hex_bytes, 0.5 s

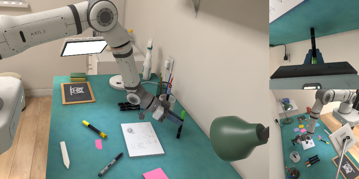R 247 555 782, 89 43 -17, 19 0 98, 14. Camera 647, 4 47 88, 100 -9 0

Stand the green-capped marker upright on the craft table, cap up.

7EC7F97F27FB7F780EB44
